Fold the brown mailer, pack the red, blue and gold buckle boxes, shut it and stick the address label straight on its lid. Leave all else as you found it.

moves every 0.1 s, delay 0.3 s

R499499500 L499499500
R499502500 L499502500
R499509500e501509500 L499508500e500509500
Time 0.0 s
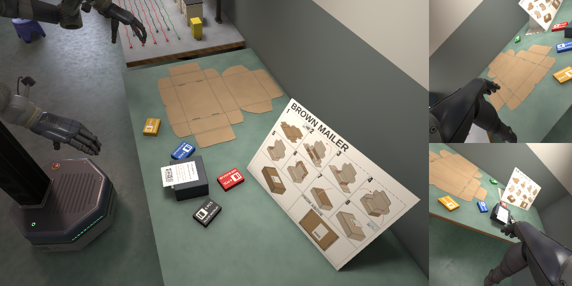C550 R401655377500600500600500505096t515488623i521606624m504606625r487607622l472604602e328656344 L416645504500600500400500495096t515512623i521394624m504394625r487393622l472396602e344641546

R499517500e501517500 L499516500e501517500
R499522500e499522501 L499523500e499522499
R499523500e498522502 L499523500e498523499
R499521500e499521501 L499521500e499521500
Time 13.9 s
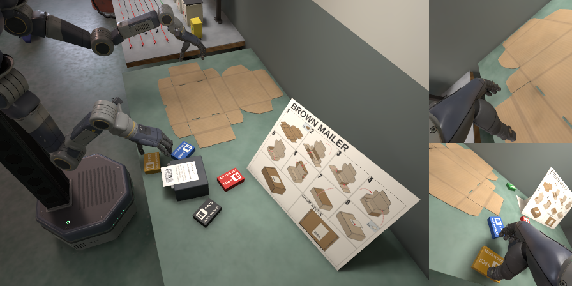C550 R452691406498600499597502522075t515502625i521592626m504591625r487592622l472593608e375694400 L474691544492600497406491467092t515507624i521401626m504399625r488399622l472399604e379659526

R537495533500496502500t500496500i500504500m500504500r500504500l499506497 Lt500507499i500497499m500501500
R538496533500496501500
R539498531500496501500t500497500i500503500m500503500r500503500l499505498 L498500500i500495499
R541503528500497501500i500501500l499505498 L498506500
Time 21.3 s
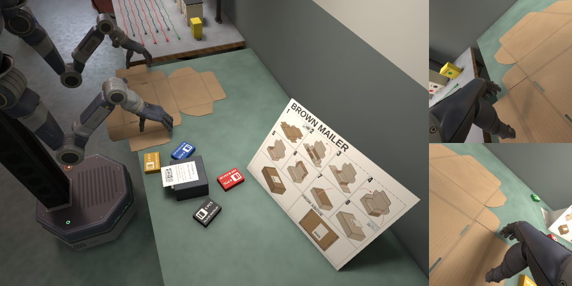C550 R443698437491600497594509532088t515495624i521598625m504598625r487599622l472599605e370696406 L408699540491600497406491468088t515505625i521402626m504402626r488401622l472401605e333696516

B491504501
B478511503
B466517504
R494496501 B462519504
B466516503
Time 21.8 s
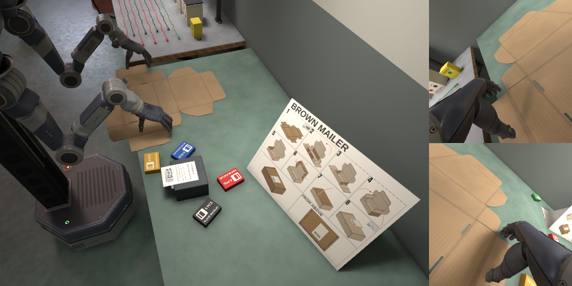C550 R439699437490600497594510532088t515495624i521598625m504598625r487599622l472599605e365696407 L404699540491600497406490468088t515505625i521402626m504402626r488401622l472401605e328696517

B479510502
hold
hold
hold
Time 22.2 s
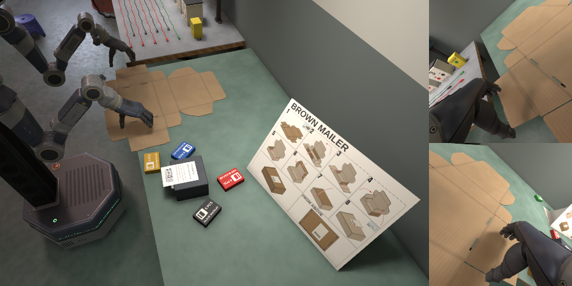C550 R421697441492600497594509533088t515495624i521598625m504598625r487599622l472599605e350696410 L384698544492600497406491467088t515505625i521402626m504402626r488401622l472401605e311696519

hold
hold
hold
hold
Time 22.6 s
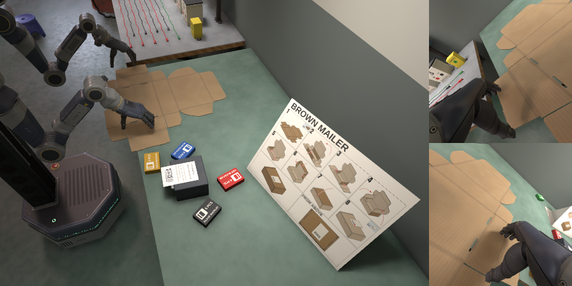C550 R424699441491600497594510533088t515495624i521598625m504598625r487599622l472599605e351696410 L388699543491600497406491467088t515505625i521402626m504402626r488401622l472401605e312696519

hold
hold
hold
R493497516502500493500t500498500i500502500m500502500r500502500l500501499 L513497504493499496500t500497500i500503500m500503500r500504500l500502501
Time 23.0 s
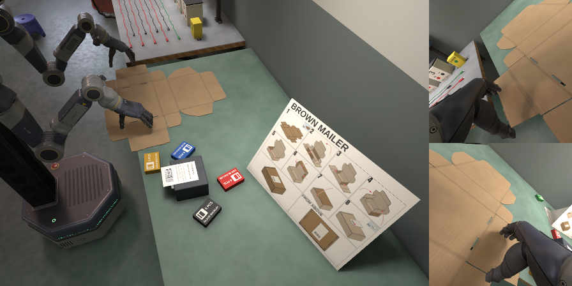C550 R423698441491600497594509533088t515495624i521598625m504598625r487599622l472599605e351696410 L387699544491600497406491467088t515505625i521402626m504402626r488401622l472401605e312696519

R487496533505500486500t500496500i500504500m500504500r500504500l500503499 L528495508486498493500m500504500r500505500l501505502
R485496540506500483500 L534495510483498492500t500497500i500503500m500504500r500505500l500502501
R486496540506500483500t500497499i500503499m500504500r501504500l500504498 L534495510483497492500t500494500i500506500m500505500r500505500l500505502
R486496539506500483500 L533495509483497492500t500492500i500508500m500505500r500505500l500506502
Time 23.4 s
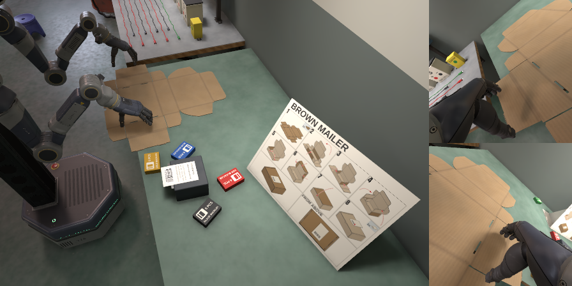C550 R421698448502600501594498533093t515493624i521601625m504600625r487601622l472599605e345697410 L393698545496599486406492467083t515502625i521404626m504404626r488404622l472403606e316695522

R486496538506500483500t500497499i500503499m500503500r500503500l500502499 L533496509483497492500m500508500r500505500l501505502
R486497538506500483500m500503500l500502499 L533496509484497492500t500493500i500502500m500505500r500505500l500506501
R485499538506500485500 L533496508484497491500t500494500i500506500m500505500r500505500l500507501
R480507535504499490500 L533496508483497491500t500493500i500508500m500505500r500505500
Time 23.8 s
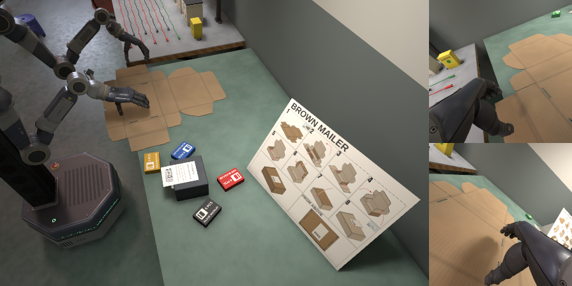C550 R416696466527596509590471532096t514490623i521604624m504604625r488605622l472603603e332699408 L409696548508592461407494465068t515495625i521412626m504411626r488410622l472409609e325690527

R478516529502500495500 L533497507483497492500i500509500m500505500r500508500l500504500
R485517517501500498500 L531497504484498492500i500504500m500505500r500505500l500504500
R492515506t501499500 L528498502484498491500t500494500i500506500m500505500r500505500l500504500
R496516500t503499500 L525499500484497491500t500492500i500506500m500505500r500505500l500504500
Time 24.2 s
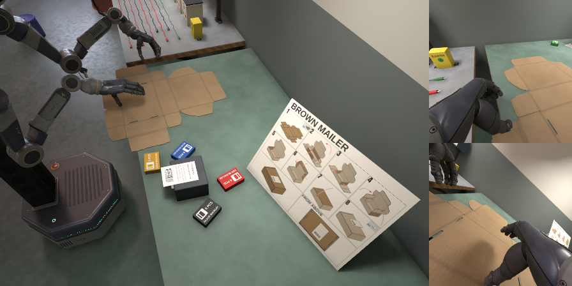C550 R408699482543589515584455530096t514488623i521606624m504606625r487606622l472604602e327699405 L425694551521576439407495463054t515487625i521420626m504418626r488417622l472417610e333685531

R498515498t503499500 L523500498484498491500i500507500m500509500r500509500l500507500
R500509497 L521501497484498491500i500507499m500506499r500505500l500504500
R501508498t503500500 L522501497484498491500t500495499i500507499m500508499r500505500l500507500
Rm500497501 L523501496484498492500t500495500i500506500r500505500l500504500
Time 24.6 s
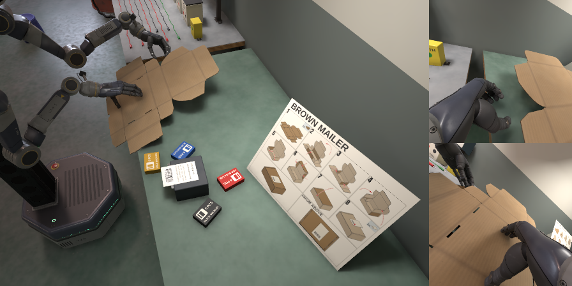C550 R406704484543589516583454530096t514488623i521606624m504608625r487606622l472604602e325698404 L437692551531555423408498461040t515480625i521427626m504424626r488425622l472423609e339680532

L522501494485498492500t500495499m500504500l500505500
Rm500496501 L518503484491498495500t500496500m500504500r500505500l500504500
Rt504499500 L515505474t500496499i500503499m499500500
Rm500496501 L513505469500500500500t501485496i500509497m500503499
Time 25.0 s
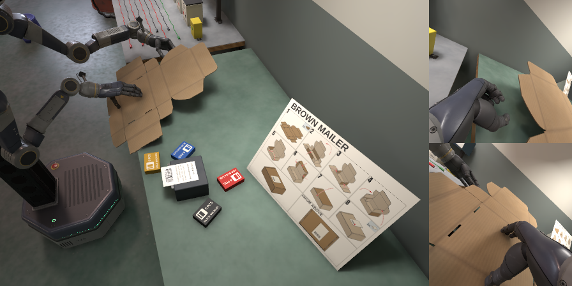C550 R406704484543589516584454530096t514488623i521606624m504608625r487606622l472604602e325698404 L447692549539530413409500459027t515475624i521434626m504432625r488432622l472429610e344674534

Rt504500500m500495502 L512503468t500498499i500502499m499500500
Rt504500500 L512501468t501489497i500505498m500503499
R502508498499501501500t505501500 L511500471t499506503i500495502m500501501
R503508498498501507500t505503500m500494501 L506500482t500497500i500500501m500501500
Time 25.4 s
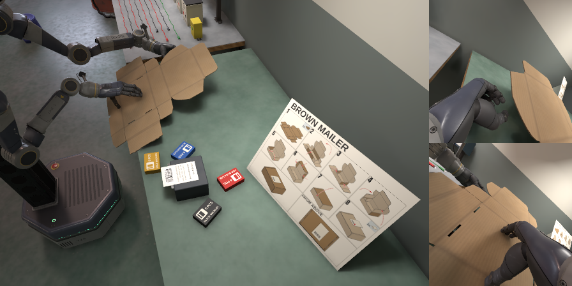C550 R406704484543589516583454530096t514488623i521606624m504608625r487606622l472604602e325698404 L453694536540527412409500459012t516465622i521441624m504435624r488435622l472432610e346676527

R504509499496501512500t505504501 L501499494501501500500t500495499i500502500m500501500
R505509500495501514500t506503501m499493501 L501494499504506502500t500497498i500501499m500499499r500498500l500499500
R505509500494501516500t507503501m499492501 L501488498508511503500t500505501i500496500m500498500
R504509499494501517500t506503501 L496481496509514503500t500519502i500485501m500489501r500490500l500491500
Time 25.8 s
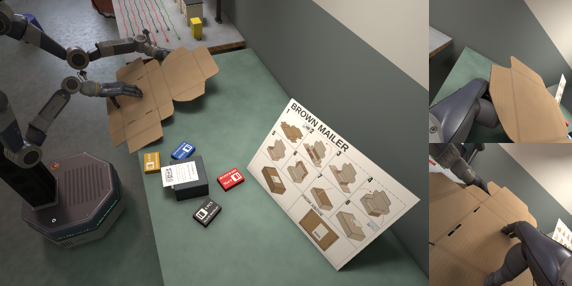C550 R406704484535593513587462532096t515488622i521606624m505609625r487606622l472604602e329699406 L456693528539528412409500459011t516464623i521440625m504436625r488435622l472432610e346677523

R503510499494501517500t504503501m500491502 L489477493508515503500t500519502i500486501l500491500
R502510499494500517500 L482475490507514502500t501518502
R501510499494500517500m500490503 L475476487505513501500t503513501
R499509498496500512500t502503501 L471481485505512501500
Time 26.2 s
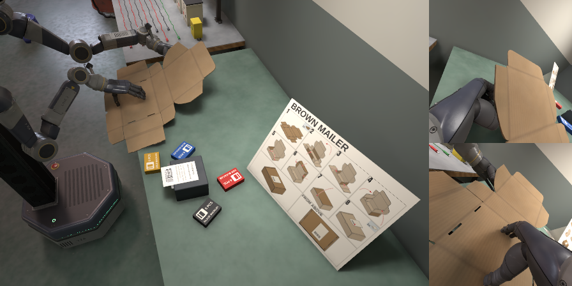C550 R407705484516599505593483533096t517489623i521606624m504609624r487606622l472604602e342698413 L454687526521539410403500478032t513475624i521429625m504427625r488427622l472425610e350670529

R498508498m500489503 L469485484505510501500t505505500
L466490484504509501500
Rt501503500 L465495484504508500500t504502500
Rm500489502 L466501485504507500500
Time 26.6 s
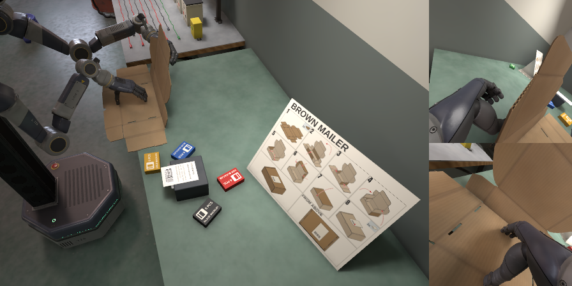C550 R408705485503600501594497534096t517489623i521606624m504608625r487606622l472604602e349696416 L441679521504547412400501495045t514485624i521425625m504425625r488425622l472423610e348674528

L467505486504507500500t502501500
Rt502504501m500488502 L468510486505505500500t500501500
Rt501504501 L470513487504503500500t500501500
Rm500487502 L481509492502502500500t499501500
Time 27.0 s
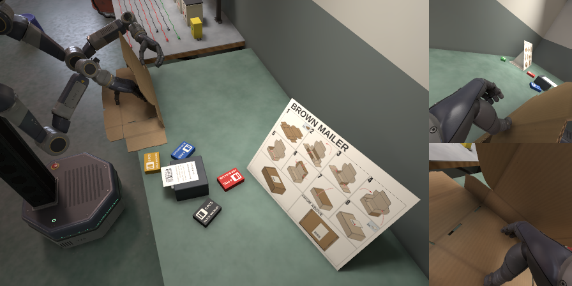C550 R408705484503600501594497534096t516489622i521606624m504608625r487606622l472604602e349696416 L426679514495553415400501506044t517484624i521425625m504425625r488425622l472423610e340681524

Lt499502501
Rt501504501
Rm500486502 L502501501t497508501
L513495514497497501500t497509501
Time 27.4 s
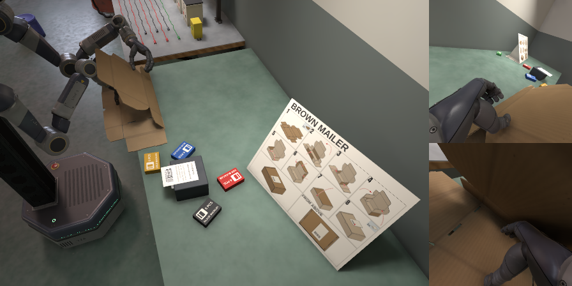C550 R408705485503600501594497534096t516489622i521606624m504608625r487606622l472604602e349696416 L417682511493556418400501509037t517477623i521425625m504425625r488424622l472423610e334686522

Rt500504501 L526489530494494501500t496509501
Rm500486502 L532489539493492500500t497506500
L530493541493491499500
L522498545495491499500t499502500
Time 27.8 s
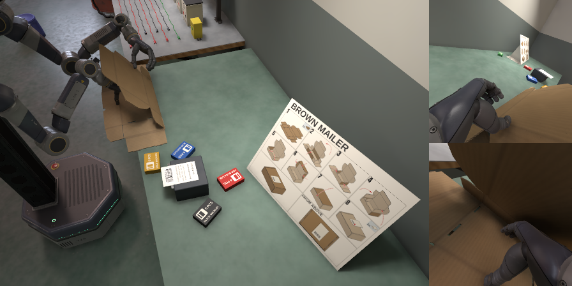C550 R408705484503600501594497534096t516489622i521606624m504606625r487606622l472604602e349696416 L423680518495552415400500505044t515484625i521425625m504425625r488424622l472423610e339682525

L513501549496491500500t499500500
L506502551497492500500t500499500
Rm500488503 L503502548498493499500t501496500
L501501529499495499500t501496500
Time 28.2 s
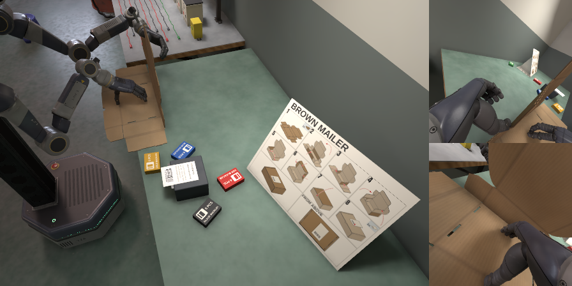C550 R408705485503600501594497534096t516489622i521606624m504606625r487606622l472604602e349696416 L434678537506544411400500493046t514486625i521425625m504425625r488424622l472423610e345673535

Rt499504501 L500501509500498500500
Rm501489502 L500500499t501498500
Rm501490502
hold
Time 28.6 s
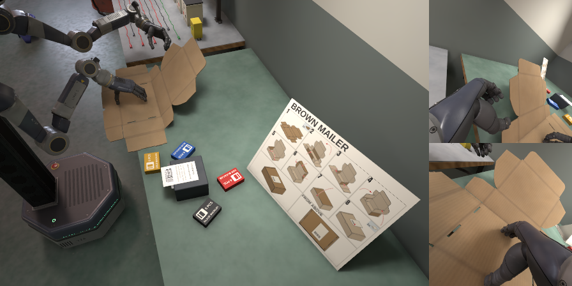C550 R408705485503600501594496534096t516489622i521606624m504605626r487606622l472604602e349696416 L435679551513542410401500486043t514483625i521425625m504425625r488424622l472423610e346667542

hold
Rm501491501
Rt499503500
hold
Rm501492502
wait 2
Rm500492502
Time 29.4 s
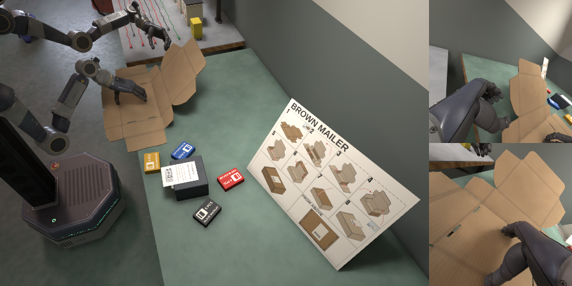C550 R408705485503600501594497534096t515490622i521606624m504605625r487606622l472604602e349696416 L435679551513542410401500486042t515482625i521425625m504425625r488424622l472423610e346667542

hold
hold
Rm500493502
hold
hold
Rm501493501
hold
Rt500502501m501494501
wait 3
R498508497499500503500
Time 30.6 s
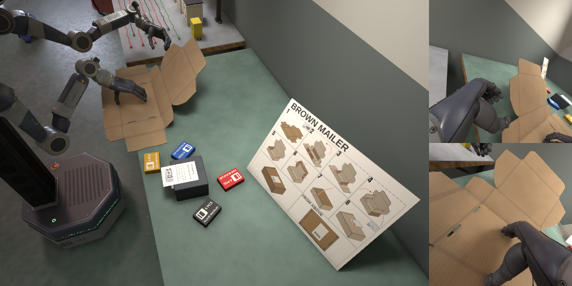C550 R408705485503600501594497534096t515490623i521606624m504605625r487606622l472604602e349696417 L435679551513542410401500486042t515482625i521425625m504425625r488424622l472423610e346667542

Rt500503500m501495502
Rm500495502
hold
Rt500503501m500495502
Lt500501500i500498500m500498500r500498500l500498500
L496504500505500503500t500503500i500497500m500497500r500497500l500496500
L489510500511499506500t500501500i500498500m500498500r500499500l501498500
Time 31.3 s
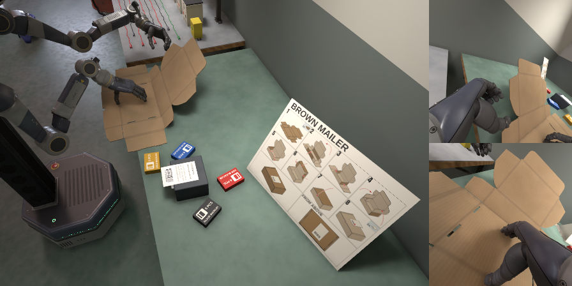C550 R407705485503600501594497533096t515490622i521606624m504606625r487606622l472604602e349696417 L435679551513542410401500486042t515482625i521425625m504425625r488424622l472423610e346667542

Rm500496501 L486513500513498507500t500505500i500495500m500495500r500495500l501495500
L486513499514498508500t500501500i500499500m500499500r500499500l500499500
L486513499515498509500t500507500i500494500m500494500r500493500l500495500
L486514499515498508500t500501500i500499500m500499500r500499500l500499500
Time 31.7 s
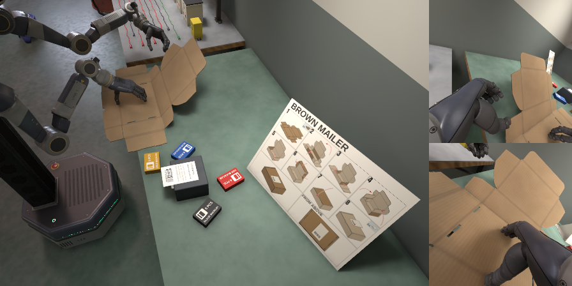C550 R407705485503600501594497533096t515490623i521606624m504606626r487606622l472604602e349696417 L431683551511555417401495484047t515484625i521422625m504422625r488422622l473419610e343671540

L488517494512499507500t500506500i500494500m500494500r500494500l500495500
L490521486509499506500
Rm500496502 L496520474506499504500i500497500m500497500r500497500
L503515462503500501500
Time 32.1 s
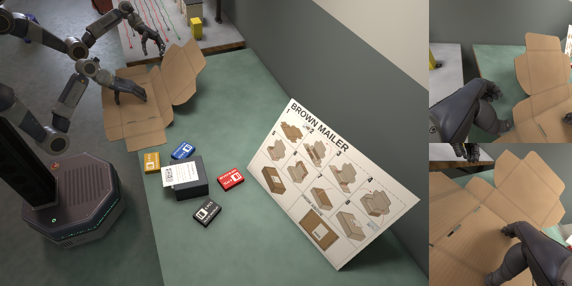C550 R407705485503600501594497533096t515490623i521606624m504606625r487606622l472604602e349696417 L425691551505572431403487479056t515488625i521418625m504418625r488417622l472415610e339677537

Rt501502500 L495504465502501499500l500498499
Rm500497501 L480492477503501497500
Rt501503501m500497501 L473485482505501496500
L474485479508502495500
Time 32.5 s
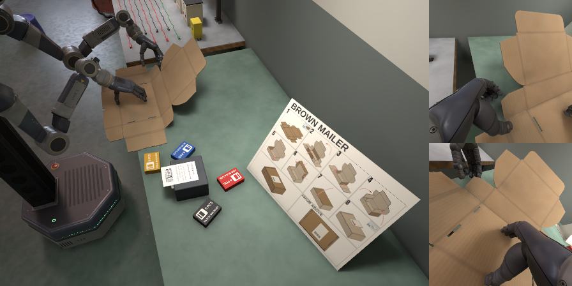C550 R408705485503600501594497534096t515490623i521606624m504606626r487606622l472604602e349696417 L423697538504577436404486477062t515492625i521415625m504415625r488414622l472412610e334684529

L483488475512503495500l499497499
L493490473514504495500
L501493473515504495500
Rt501502500m500497501 L506496475516504495500
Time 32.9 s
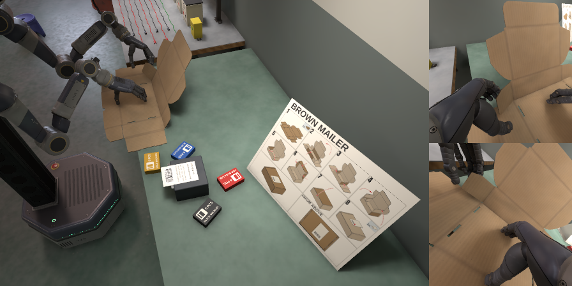C550 R407705485503600501594497534096t515491623i521606624m504606625r487606622l472604602e350696417 L413691529509584446402496478063t515492625i520414625m504415625r488414622l473414610e325691523

L510499477516505496500
L513501477516506496500
L516505479516506495500i501500501
Rm500497501 L518510481515505494500
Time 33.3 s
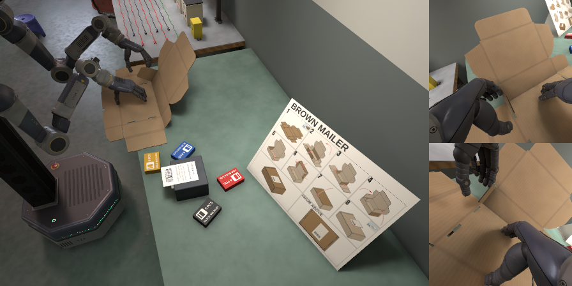C550 R407705485503600501594497534096t515491623i521606624m504606625r487606622l472604602e350696417 L415690519512594467401508485062t515492625i520415625m504415625r488414622l473413610e324692520

L513509487510503496500i501500500
L505503495504501498500
L497488502
Rm500498502 L490470507i501499500
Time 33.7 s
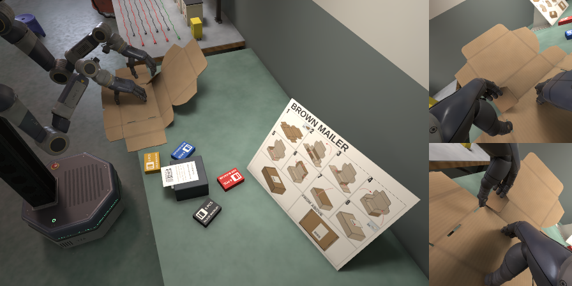C550 R407705484503600501594497534096t516490622i521606624m504606625r487606622l472604602e350696417 L422693512517598487402517495062t515492625i521415626m504415625r488414622l473413610e324692518

R499498497 L485461510499501499500
R499484497 L481464511499502499500t500499500i500501500m500502500r500502500l500497499
R502481498500495502500t500499501 L474477514498505496500t500496500i499502500m500501500l500500499
R505489497500487501500t499500502i500496501m500496499r500496500l500497502 L466492517497509492500t501500500i499501500r500501500l500501499
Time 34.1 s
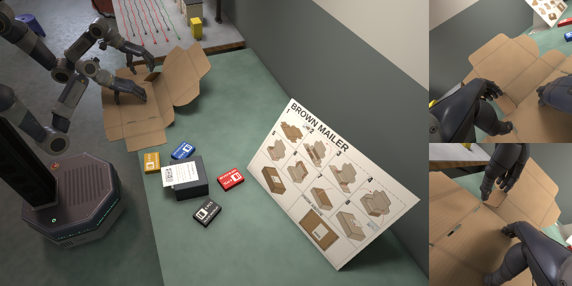C550 R407705484502600500594498534096t516492623i521606624m504606626r487606622l472604602e350696417 L418682514519597487402518495062t515492625i522415626m504415625r488414622l473413610e327691520

R507497496499482500500t499497500i499500500m500502498r501500500l500499500 L461501519497511490500t500497500i499502500m500502500r500502500l499502499
R508499496500481500500t499500500i500499500m500500498r500499500l500499501 L461503519497511490500t501485498i500508499m500505499r500503500l499501499
R509500496500482500500t500498499i500502499m500503499r500502500l500502499 L462504519496511490500t500496500i500503500m500504500r500503500l499498498
R509500496500482500500t500499500i500501500 L462504518496511490500t500489499i500507500m500505500l500500499
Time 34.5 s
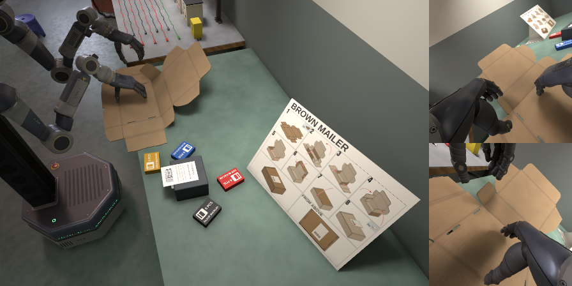C550 R409700483500600500587500549096t515490624i521603625m504602626r487604622l472602603e353695417 L405677522527594481404529506059t515490625i521417626m504416625r488416622l473416611e318694520

R509500497500482500500 L465510500498510490500t499505500i500498500m500500501
R508500496500482500500t500501501i500499501m500499501r500499500l500499500 L470517475500508488500t500505500i500498500m500499500
R508500495500482500500t500499500i500499500m500500501r500499500l500499500 L474521461501507487500
R508500496500482500500t500499500l500501500 L475522457501507487500
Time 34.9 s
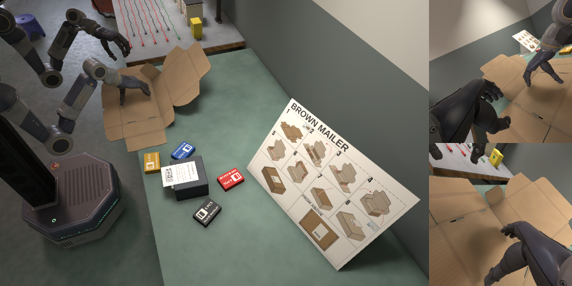C550 R414700482500600499570500571096t515489623i521606624m504605625r487606622l472604602e356694415 L389679527538588471412544519043t515480624i521423625m504421625r488419622l473417609e303698514

R508500497500481500500m500501500e516493495 L475523457501506487500
R509500497500481500500t500501500m500500499 L474523459501506487500
R509500496500482500500l500499501 L475525460501506488500e453474465
R508500496500482500500 L478527461501506488500e463474471
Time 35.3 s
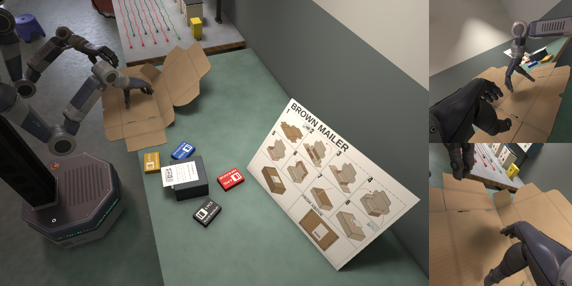C550 R417700481500600499547501588096t515489623i521601626m504605626r488605622l472604602e361692414 L378688509553579468426561528052t515487624i521420625m504420625r488419622l473417609e276695495

R508500497500482500500 L487529468501505491500
R508500497499482500500i500503499m500499500r500499500 L497532478
R508500497499482500500i500504499r500499500 L501524488
R508501497500482500500r500500499 L500510496
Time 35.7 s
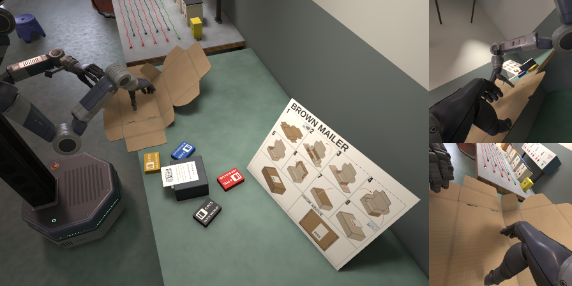C550 R421700479500600499520501598096t515490623i521600626m504605625r488605622l472603603e368688413 L370699492563570465439572534052t515487624i521420625m504419625r488419622l473417609e259684483

R507501497500482500500r500501500
R506502497500482500500
R505506498500487500500
R504511499500494500500
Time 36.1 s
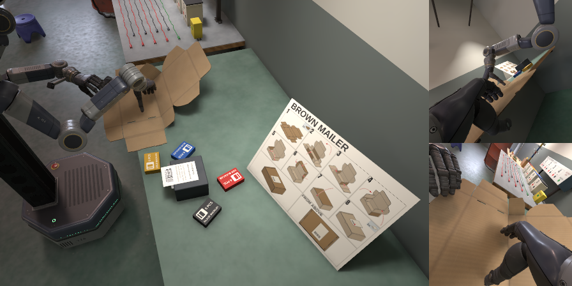C550 R425701478500600498492502600096t515490623i521604625m504604625r488605621l472603603e376683413 L371706489563569464440572535052t515487624i521420625m504419625r488419622l473417609e258684482

R502515499500498500500
R500516499
R499514499 L504499499
R498513499m499500502 L512500498
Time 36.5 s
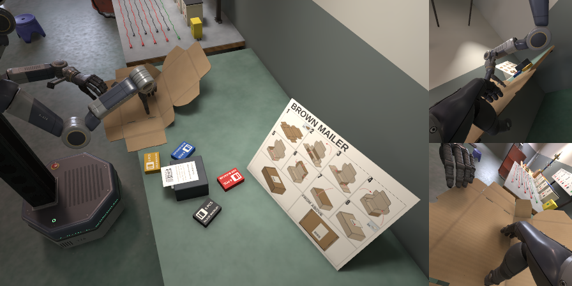C550 R428704477500600499479501598096t515490623i521604625m505604624r488605622l472603603e378681414 L371706489562569464440572535052t515487624i521420625m504419625r488419622l473417609e258684482

Rm499500503 L517501498
L517500498
L516500498
Rm498500503 L515499498r500501500
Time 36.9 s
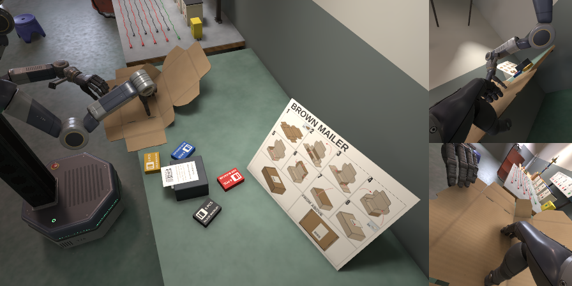C550 R428705477501600502479498598096t515489623i521604625m505604624r488605622l472603603e377682413 L375706488563569464440572535052t515487624i521420625m504419625r488419622l473417609e261686485

L512492499500499501500
L507480500501498503500t499499500i500501500m500501500r500502500l500501500
R499513500 L507475499504498507500t498492500i500503500r500506500l500506500
Rt501501500 L510476498506497511500t499481498i500507499m500504499
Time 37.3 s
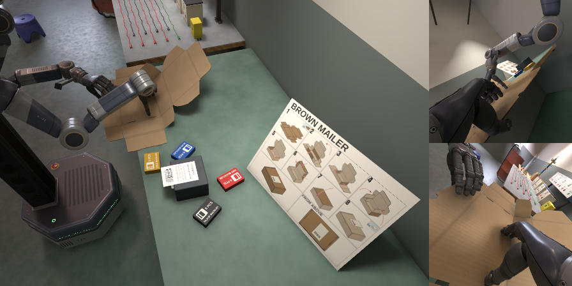C550 R427705477501600503479498598096t515489623i521604625m504604625r488605622l472603603e377682413 L381704487562570465439571535055t517490624i521420625m504419625r488419622l473417609e265689488

L514477500507496513500t500469495i500513498m500506499
Rm498502502 L519479503507495514500t502461491i499516497m500509498
Rt501504501 L523483505507494514500t498503501i500495501m500499501r500497500l500497500
Rt502505501 L525487507506492514500i500491502m500498502r500498500l500499500
